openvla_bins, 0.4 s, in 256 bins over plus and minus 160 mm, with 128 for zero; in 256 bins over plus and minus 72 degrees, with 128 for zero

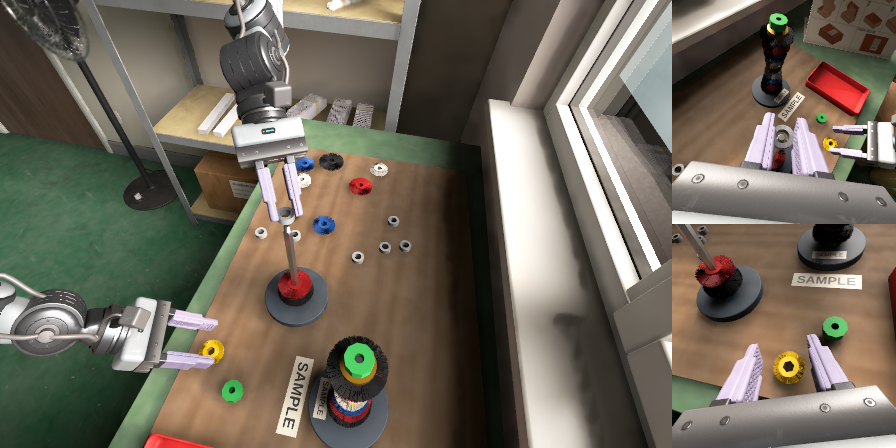R -219 199 550, 74 34 58, 13 76 -63, 53. L -72 -19 466, 21 98 4, -95 22 -21, 23. Base. Camera 615, 2 -64 -77

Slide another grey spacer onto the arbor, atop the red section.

128 128 128 128 128 128 143 128 137 134 128 128 128 36 128 128 128
